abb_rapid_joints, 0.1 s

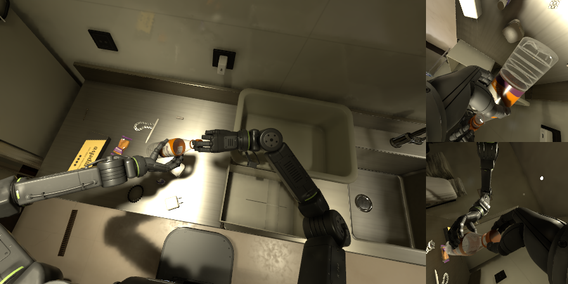R joints 49 29 -50 94 130 -56 -97, 472 51 1091, 14 81 -56, -49 55 67, 23, tips 12 20 104, 20 55 105, 5 55 105, -8 36 47, -18 36 43. L joints 73 73 -100 130 43 -16 -99, 471 147 1010, 91 -41 -10, 35 60 72, 51, tips 13 -7 105, 18 -70 105, 4 -71 105, -10 -71 102, -24 -67 92. Torso joints 778. Base. Camera 250 -1 1666, 38 2 -92, 16 -99 5
T_ROB_R: MoveAbsJ [48.9,28.7,-50.2,94.2,129.6,-55.7,-97.1], vmax, fine, tool0;
T_ROB_R: g_MoveTo 22.5;
T_ROB_R: Set_thumb [12.4,20.0,104.4];
T_ROB_R: Set_index [20.1,54.9,105.3];
T_ROB_R: Set_middle [4.6,55.2,104.9];
T_ROB_R: Set_ring [-8.4,36.3,46.8];
T_ROB_R: Set_little [-18.3,35.5,42.8];
T_ROB_L: MoveAbsJ [73.0,72.9,-99.8,130.3,43.4,-16.3,-98.7], vmax, fine, tool0;
T_ROB_L: g_MoveTo 51.1;
T_ROB_L: Set_thumb [12.8,-6.7,104.5];
T_ROB_L: Set_index [17.7,-70.2,105.1];
T_ROB_L: Set_middle [3.8,-70.6,105.2];
T_ROB_L: Set_ring [-9.9,-70.7,102.5];
T_ROB_L: Set_little [-23.5,-67.4,91.6];
Set_torso [777.8];
Set_base [0.0,0.0,0.0];

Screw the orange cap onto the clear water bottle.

T_ROB_R: MoveAbsJ [47.6,28.5,-49.7,95.1,128.7,-53.8,-98.7], vmax, fine, tool0;
T_ROB_R: g_MoveTo 7.8;
T_ROB_R: Set_thumb [15.1,44.6,96.4];
T_ROB_R: Set_index [18.1,42.6,101.3];
T_ROB_R: Set_middle [4.6,45.0,100.7];
T_ROB_R: Set_ring [-8.6,35.7,46.3];
T_ROB_R: Set_little [-18.0,35.5,42.9];
T_ROB_L: MoveAbsJ [73.0,72.9,-99.8,130.2,43.5,-16.2,-98.7], vmax, fine, tool0;
T_ROB_L: g_MoveTo 36.7;
T_ROB_L: Set_thumb [12.7,-22.4,103.5];
T_ROB_L: Set_index [17.4,-61.7,104.4];
T_ROB_L: Set_middle [4.0,-66.5,104.8];
T_ROB_L: Set_ring [-10.5,-69.5,102.4];
T_ROB_L: Set_little [-23.4,-68.1,91.6];
Set_base [0.0,0.1,0.0];
